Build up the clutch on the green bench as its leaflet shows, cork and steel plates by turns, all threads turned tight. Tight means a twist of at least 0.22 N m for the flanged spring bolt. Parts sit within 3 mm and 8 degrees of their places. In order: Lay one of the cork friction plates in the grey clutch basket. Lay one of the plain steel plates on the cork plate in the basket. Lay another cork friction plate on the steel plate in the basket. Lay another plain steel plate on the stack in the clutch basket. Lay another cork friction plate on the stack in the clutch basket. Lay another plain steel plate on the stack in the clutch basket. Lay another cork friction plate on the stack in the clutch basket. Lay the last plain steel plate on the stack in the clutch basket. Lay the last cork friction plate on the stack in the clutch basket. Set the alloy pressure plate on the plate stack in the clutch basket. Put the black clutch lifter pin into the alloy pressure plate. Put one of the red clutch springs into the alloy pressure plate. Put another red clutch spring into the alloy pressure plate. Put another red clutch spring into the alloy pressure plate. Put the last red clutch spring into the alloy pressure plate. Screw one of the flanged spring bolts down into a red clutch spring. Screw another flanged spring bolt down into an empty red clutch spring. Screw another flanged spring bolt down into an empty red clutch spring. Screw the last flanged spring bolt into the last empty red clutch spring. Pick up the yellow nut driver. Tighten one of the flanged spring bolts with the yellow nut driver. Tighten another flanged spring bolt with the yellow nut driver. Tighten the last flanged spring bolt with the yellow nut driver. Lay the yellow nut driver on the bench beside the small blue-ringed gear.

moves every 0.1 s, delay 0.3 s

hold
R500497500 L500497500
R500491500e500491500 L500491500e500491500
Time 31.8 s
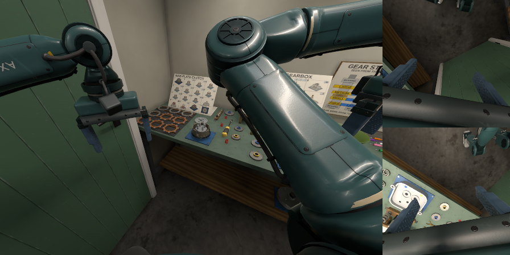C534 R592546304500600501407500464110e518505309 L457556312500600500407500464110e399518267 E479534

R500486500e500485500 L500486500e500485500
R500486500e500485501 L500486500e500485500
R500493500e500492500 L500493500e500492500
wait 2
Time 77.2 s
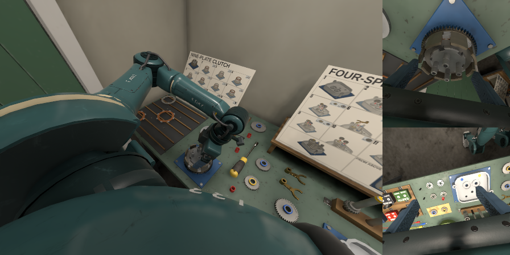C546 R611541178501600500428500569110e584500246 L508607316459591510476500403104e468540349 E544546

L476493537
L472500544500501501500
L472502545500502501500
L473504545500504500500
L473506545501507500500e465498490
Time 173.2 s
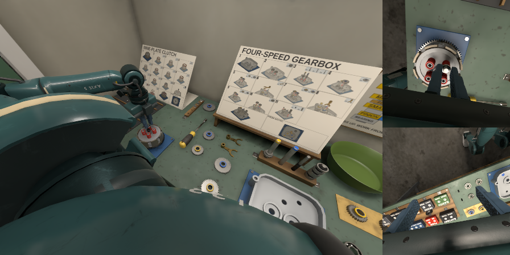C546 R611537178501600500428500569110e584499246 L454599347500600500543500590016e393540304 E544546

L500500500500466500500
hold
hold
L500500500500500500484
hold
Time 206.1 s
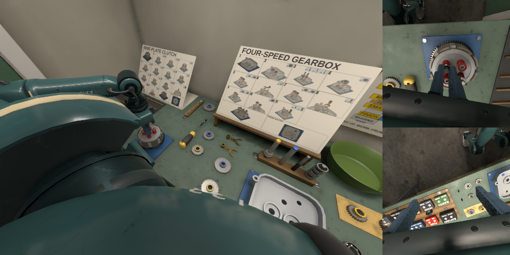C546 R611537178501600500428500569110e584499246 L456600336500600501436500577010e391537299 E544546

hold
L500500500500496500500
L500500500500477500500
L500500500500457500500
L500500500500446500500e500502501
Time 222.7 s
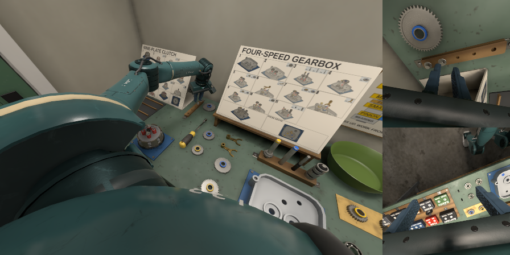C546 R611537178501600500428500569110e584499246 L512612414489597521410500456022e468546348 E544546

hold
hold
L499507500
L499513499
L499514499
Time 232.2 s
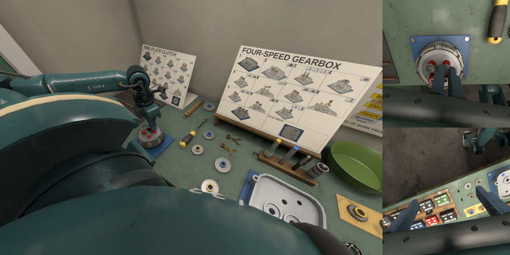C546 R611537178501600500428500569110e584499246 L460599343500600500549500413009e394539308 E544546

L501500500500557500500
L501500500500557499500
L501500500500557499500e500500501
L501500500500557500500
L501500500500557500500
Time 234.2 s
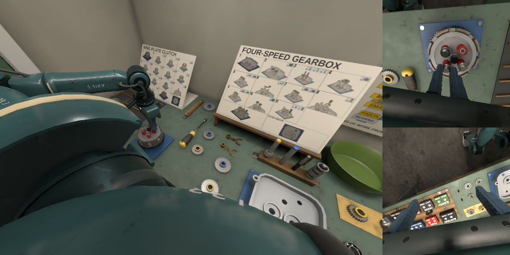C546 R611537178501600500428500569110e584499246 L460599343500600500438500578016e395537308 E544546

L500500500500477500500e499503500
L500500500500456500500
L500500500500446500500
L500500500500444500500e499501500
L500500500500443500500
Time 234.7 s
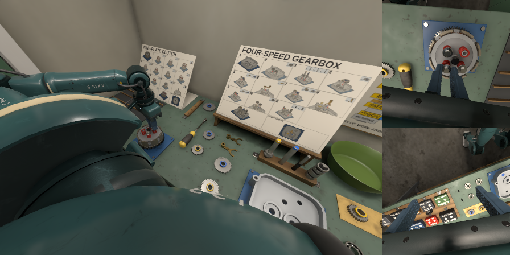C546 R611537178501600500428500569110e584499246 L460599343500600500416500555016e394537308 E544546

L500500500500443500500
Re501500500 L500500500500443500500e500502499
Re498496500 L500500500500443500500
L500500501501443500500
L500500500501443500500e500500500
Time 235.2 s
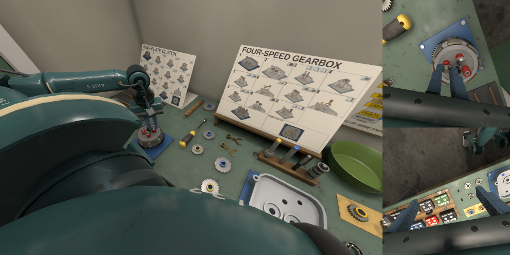C546 R611537178501600500428500569110e584499246 L460599343500600500410500457016e394538308 E544546

L500500500500443500500
Re500500501 L500500500500443500500e500503500
L500500500500443500500
L501500500500443500500
L500500500500444500500e500501499
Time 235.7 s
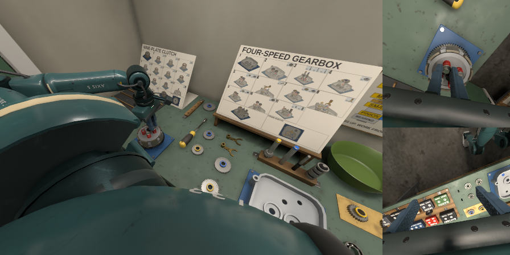C546 R611537178501600500428500569110e583498246 L460599343500600500501500400016e394539307 E544546

L500500500500444500500
L500500500500443500500
L500500500500443500500e500501499
L500500500500443500500
L500500500500443500500e500503499
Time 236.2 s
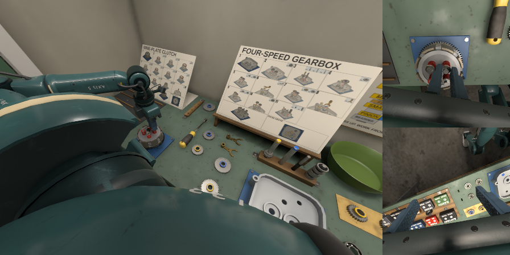C546 R611537178501600500428500569110e583498246 L460599343500600500580500440016e394539308 E544546

L500500500500443500500
L500500500500443501500
L500500500500443501500e499500500
L500500500500443500500
L500500500500443500500e500504499
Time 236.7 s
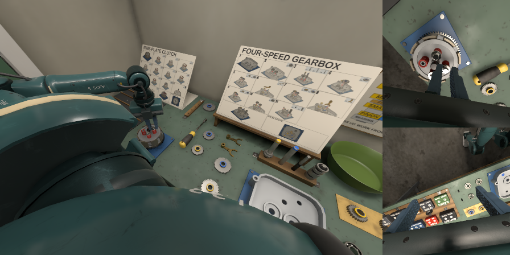C546 R611537178501600500428500569110e583498246 L460599343500600500592500538016e394539307 E544546

L500500500500444500500
L500500500500444500500
L500500500500447500500
L500500500500466500500
L500500500500487500500
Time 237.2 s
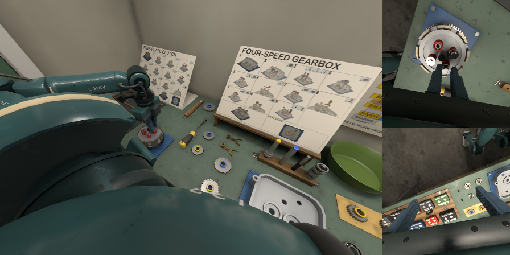C546 R611537178501600500428500569110e583498246 L460599343500600500506500600016e394540307 E544546

hold
L500500500500500500484
hold
hold
hold
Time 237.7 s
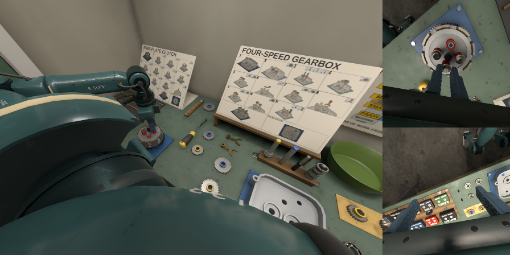C546 R611537178501600500428500569110e583498246 L460599343500600500485500599011e394539307 E544546

L500500500500504500500e501504500
L500500500500523500500e500503500
L500500500500543500500
L500500500500554500500
L500500501500557500500e500500500
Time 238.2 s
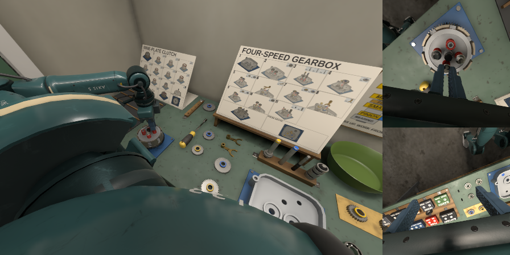C546 R611537178501600500428500569110e583498246 L460599343500600500498500600010e394540307 E544546

L500500501500557500500
L500500501500557500500
L500500501500557500500e500500500
L500500501500557500500
L500500501501557500500
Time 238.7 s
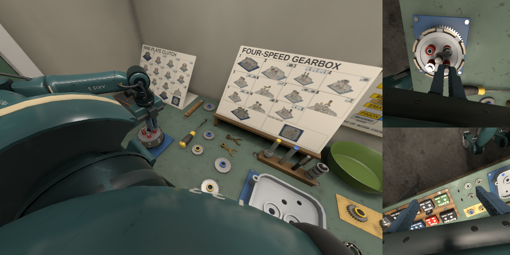C546 R611537178501600500428500569110e583498246 L460599343500600500583500555010e394539308 E544546

L501500501501557499500e501500499
L501500501500557499500
L501500501500557500500
L501500501500557500500e501501500
L501500501500557499500
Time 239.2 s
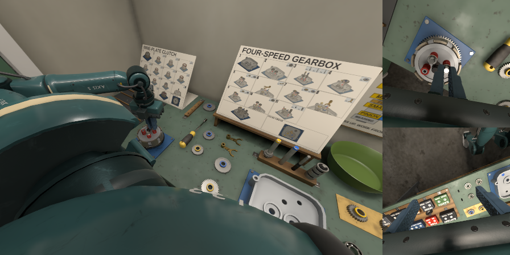C546 R611537178501600500428500569110e584498246 L460599343500600500590500457010e394539307 E544546

L502500501500557499500
L502500501500557499500e501500500
L502500501500557499500
L502500501500557499500
L502500500500557500500e500499501
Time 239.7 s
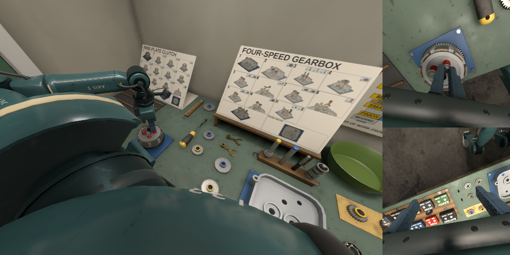C546 R611537178501600500428500569110e584498246 L460599343500600500510500400010e395539307 E544546

L502500500500557500500
L502500500499557499500
L502500500499557499500e500500501
L501500500500557500500
L501500500500557500500
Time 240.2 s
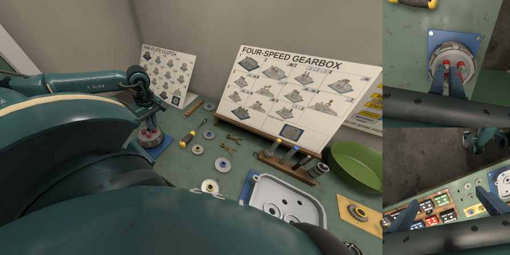C546 R611537178501600500428500569110e583498246 L460599343500600500420500440010e395537307 E544546

L501500499500557500500e500500501
L501500499500557500500
L501500499499557500500
L501500499499553500500e500501501
L500500500500534500500
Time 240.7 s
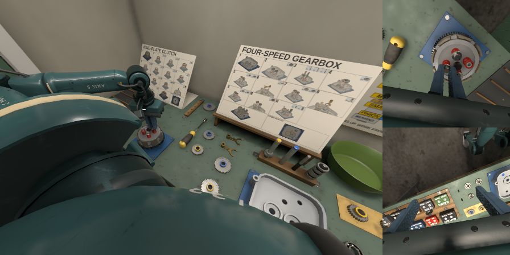C546 R611537178501600500428500569110e583498245 L460599343500600501407500538010e394537307 E544546

L500500500500513500500
hold
L500500500500500500500
L500500500500500500510
L500500500500500500506
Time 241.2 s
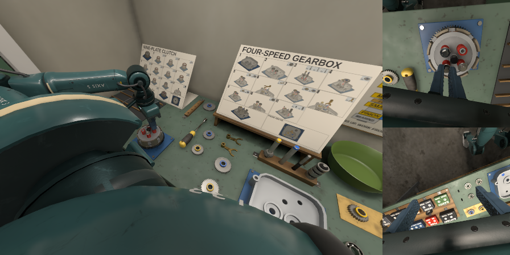C546 R611536178501600500428500569110e583498246 L460599343500600500438500578010e395537308 E544546

hold
hold
L500500500500496500500
L500500500500477500500
L500500500500457500500
Re501500500 L500500500500446500500e500502499
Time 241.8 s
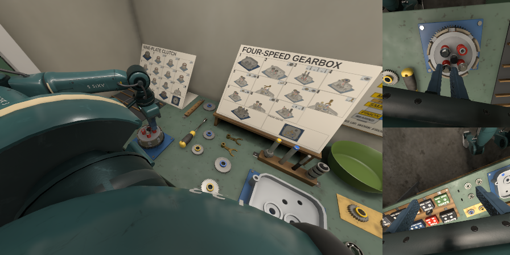C546 R611536178501600500428500569110e583498246 L460599343500600500437500578016e395537308 E544546

L500500500500443500500
L500500500500443500500
L500501500500443500500e499501500
L500500500500443500500
L500500500500443500500
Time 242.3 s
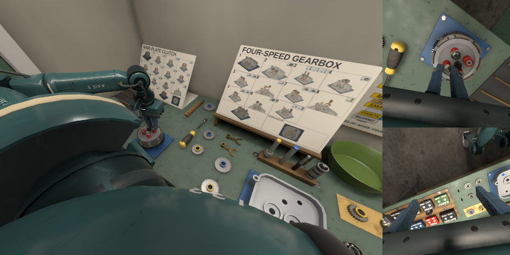C546 R611537178501600500428500569110e584498246 L460599343500600500400500497016e395537308 E544546

Re501500500 L500500500501443500500e499502499
L500500500501443500500
L500500500500443500500
Re501500500 L500500500500443500500e500502500
L500500500500444500500
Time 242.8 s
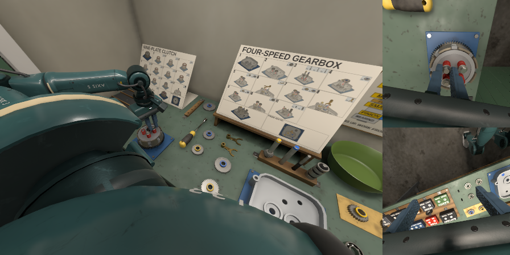C546 R611537178501600500428500569110e584498246 L460599343500600500443500418016e394538307 E544546

L500500500500444500500
L500500500500443500500e500501499
L500500500500443500500
L500500500500443500500
L500500500500443500500e500501499
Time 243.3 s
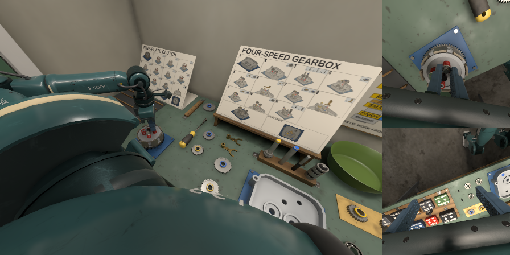C546 R611537178501600500428500569110e584499246 L460599343500600500540500408016e394539308 E544546

L500500500500443500500
L500500500500443500500
L500500500500443501500e500501500
L500500500500443501500
L500500500500444500500e500503499
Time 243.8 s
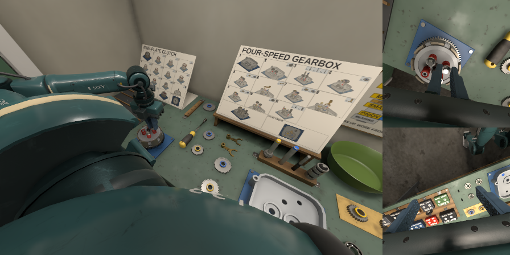C546 R611537178501600500428500569110e584499246 L460599343500600500599500488016e394539307 E544546

L500500500500444500500
L500500500500443500500
L500500500500443500500e500502499
L500500500500443500500
L500500500500447500500
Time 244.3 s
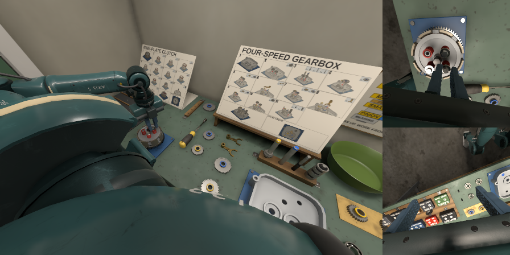C546 R611537178501600500428500569110e584499246 L460599343500600500562500578016e394539307 E544546

L500500500500466501500
L500500500500487500500
L500500500500498500500
L500500500500500500484
hold
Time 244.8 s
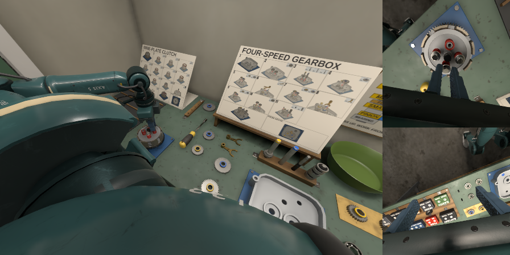C546 R611537178501600500428500569110e584499246 L460599343500600500485500599016e394540307 E544546

hold
hold
L500500500500504500500
L500500500500523500500e501504500
L500500500500544500500
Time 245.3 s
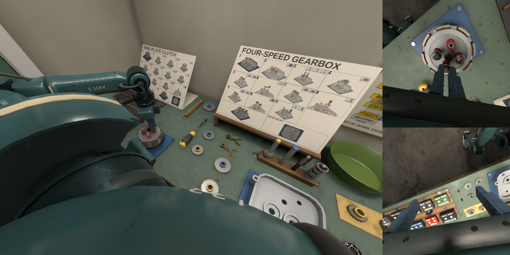C546 R611537178501600500428500569110e584499246 L460599343500600500485500599009e394540307 E544546

L500500500500554500500
L500500501500556500500
L500500501500557500500e500500500
L500500501500557500500
L500500501500557500500
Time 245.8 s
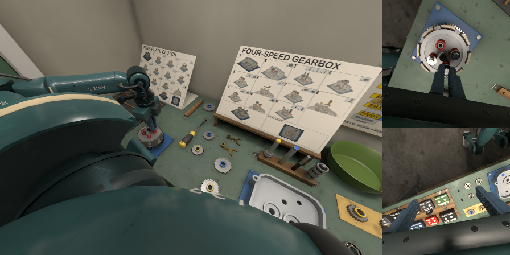C546 R611537178501600500428500569110e584499246 L460599343500600500545500589009e394539307 E544546

L500500501500557500500e501500500
L500500501500557500500
L501500501500557499500
L501500501500557499500e500500499
L501500501500557499500
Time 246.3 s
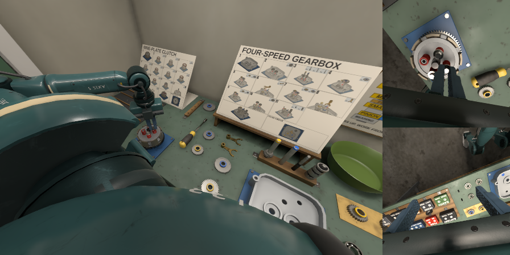C546 R611537178501600500428500569110e584499246 L460599343500600500600500507009e394539308 E544546

L501500501500557500500
L501500501500557500500e501501500
L501500501500557499500
L501500501500557499500
L502500501500557499500e501500500
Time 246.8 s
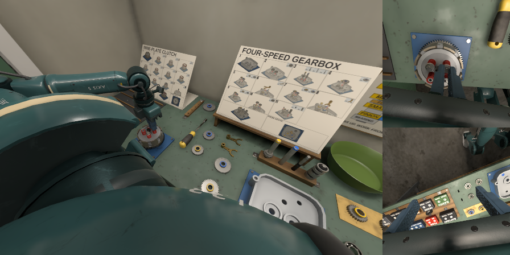C546 R611537178501600500428500569110e584499246 L460600343499600500557500418009e395539308 E544546

L502500500500557499500
L502500500500557499500
L502500500500557500500e500499501
L501500500500557500500
L501500500499557499500e500501501
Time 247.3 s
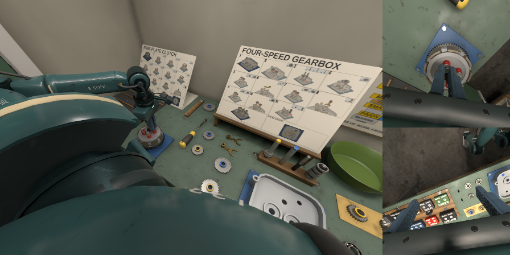C546 R611537178501600500428500569110e584499246 L460599343500600500459500409009e395538307 E544546

L501500500499557499500
L501500500500557500500
L501500500500557500500e500500501
L501500500500557500500
L501500500500557500500
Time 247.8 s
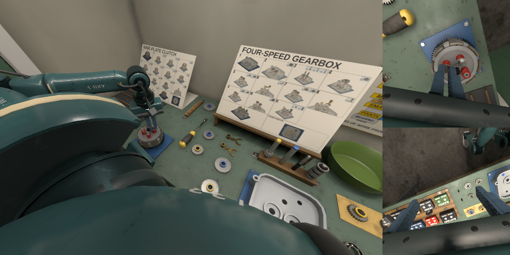C546 R611537178501600500428500569110e584499246 L460599343500600500401500488009e395537308 E544546

L501500500500553500500e499500500
Re498496500 L500500500500534500500
L500500500500513500500
hold
hold
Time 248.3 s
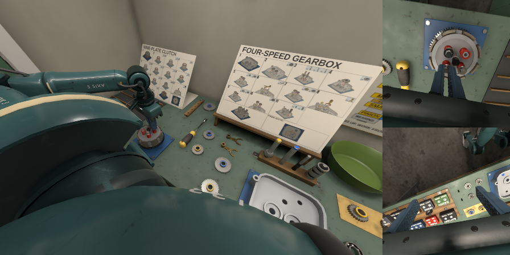C546 R611536178501600500428500569110e584498246 L460599343500600500434500575009e395537308 E544546

L500500500500500500510
L500500500500500500507
hold
hold
L500500500500496500500
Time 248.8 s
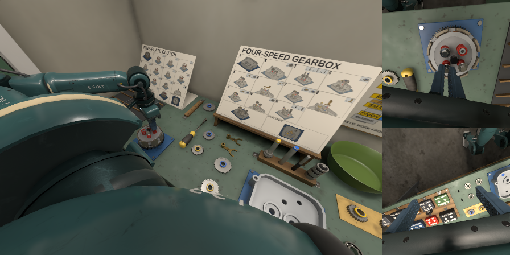C546 R611537178501600500428500569110e583498246 L460600343500600500438500578016e395537308 E544546

L500500500500478500500e500503501
L500500500500458500500
L500500500500447500500
L500500500500444500500e500501501
L500500500500444500500
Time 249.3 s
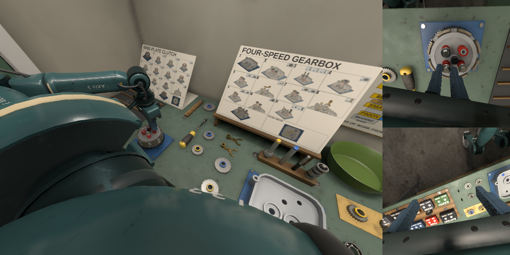C546 R611537178501600500428500569110e583498246 L460599343500600500423500564016e394538308 E544546

L500500500500444500500e499503500
L500500500500444500500
L500500500500445500500
Re501500500 L500500500500445500500e500502499
L500500500501444500500
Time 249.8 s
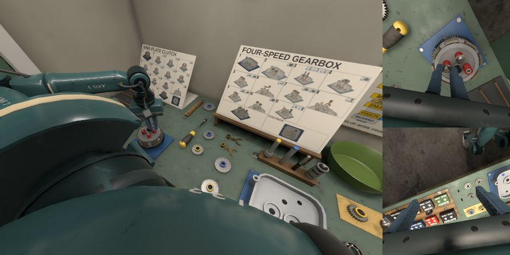C546 R611537178501600500428500569110e583498246 L460599343500600500409500460016e395538308 E544546

L500500500501444500500
L500500500500445500500e500500501
L500500500500445500500
Re501500500 L500500500500444500500e500503500
L500500500500444500500
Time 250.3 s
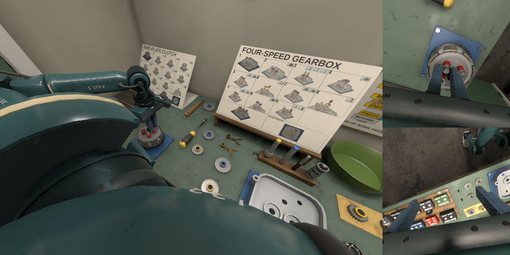C546 R611537178501600500428500569110e583498246 L460599343500600500475500403016e394538308 E544546

L500500500501444500500
L500500500500444500500e500500499
L500500500500445500500
L500500500500445500500e500503499
L500500500500444500500
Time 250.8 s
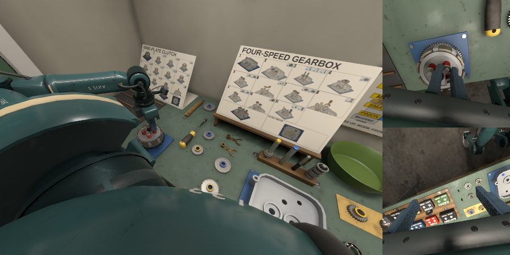C546 R611537178501600500428500569110e584499246 L460599343500600500569500427016e394539307 E544546

L500500500500444500500
L500500500500444500500e501501500
L500500500500445500500
L500500500500445500500
L500500500500444501500e501503501
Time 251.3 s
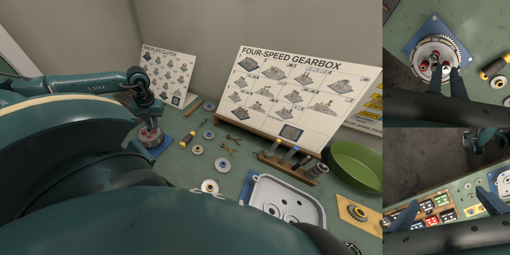C546 R611537178501600500428500569110e584499246 L460600343500600500596500529016e394539307 E544546

L501500500500448501500
L500500500500467500500
L500500500500487500500
hold
L500500500500500500484
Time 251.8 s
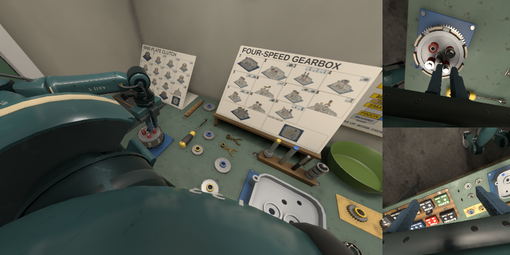C546 R611537178501600500428500569110e584499246 L460600343500600500539500592016e394540307 E544546

hold
hold
hold
L500500501500504500500
L500500501500523500500
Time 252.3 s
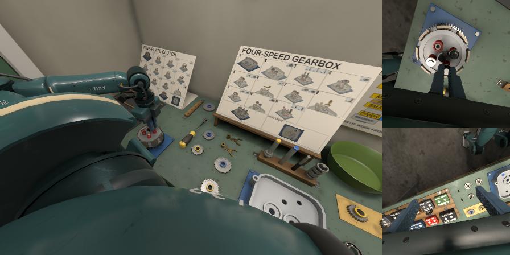C546 R611537178501600500428500569110e584499246 L460600343500600500537500593009e394540307 E544546

L500500501500543500500
L500500501500553500500e500499500
L500500501500556500500
L500500501500556500500e501503500
L500500501500556500500
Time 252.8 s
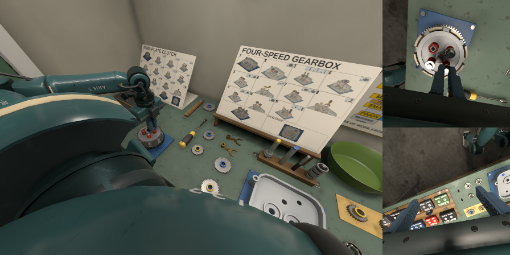C546 R611537178501600500428500569110e584499246 L460600343500600500577500564009e394539308 E544546

L501500501500556499500
L501500501500557499500
L501500501500557499500e501500500
L501500501500556499500
L501500501500556499500
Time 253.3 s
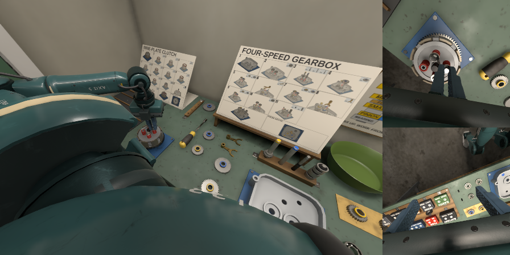C546 R611537178501600500428500569110e584499246 L460600343500600500595500469009e395539308 E544546

L501500501500556499500e500499499
L501500501500556500500
L501500501500556499500e500501499
L501500501500557499500
L502500500500557499500
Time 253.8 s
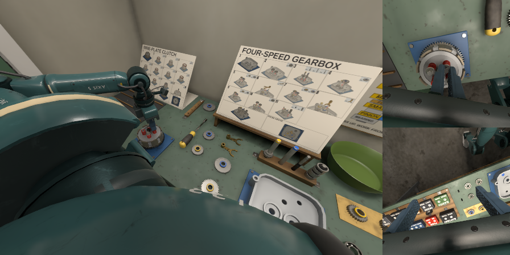C546 R611537178501600500428500569110e584499246 L460600343500600500534500406009e395538308 E544546

L502500500500556500500e500500501
L501500500500556500500
L501500500500557499500
L501500500500557499500e499500500
L501500500500556500500
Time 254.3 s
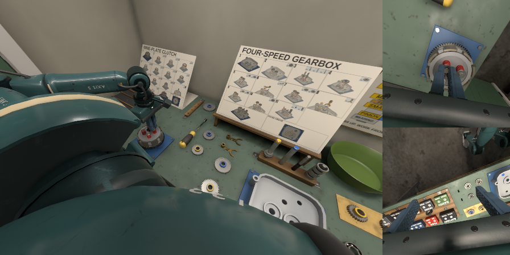C546 R611537178501600500428500569110e584498246 L460599343499600500439500421009e395538308 E544546

L501500500500555500500
L501500500500555500500e500500501
L501500500499556500500
L501500500499556500500
L501500500500552500500e499500500
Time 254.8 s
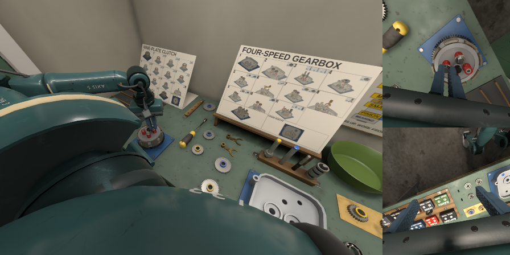C546 R611537178501600500428500569110e584498246 L460599343500600500402500520009e394537307 E544546

L500500500500533500500
L500500500500513500500
hold
hold
L500500500500500500510
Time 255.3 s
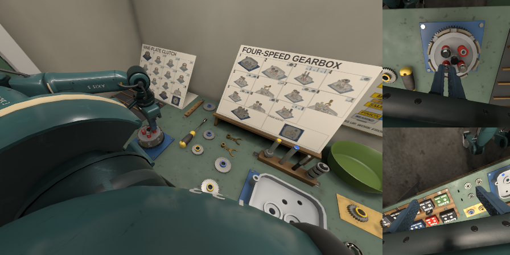C546 R611537178501600500428500569110e584498246 L460599343500600500437500578009e395537308 E544546

L500500500500500500509
hold
hold
L501499501500499500504
L507493508501494498500
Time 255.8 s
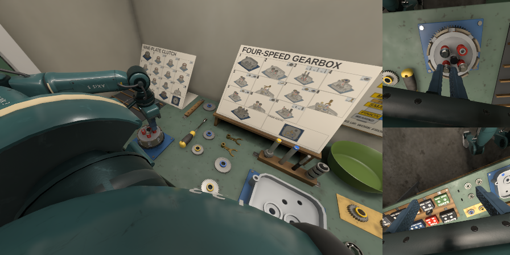C546 R611537178501600500428500569110e584498246 L460599343500600500438500578018e395537308 E544546

L514487517503487497500
L522491527505479496500
L529499535506473495500
L531504539507470495500
L531505540508470496500
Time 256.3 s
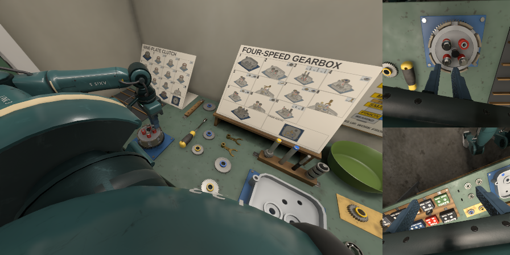C546 R611537178501600500428500569110e584498246 L464596348502600503428500570022e397537313 E544546

L530504539508470497500
L530504539509470498500
L530504540509470498500e535501532
L529504540509470499500e539500531
L529504540509470500500e544499530
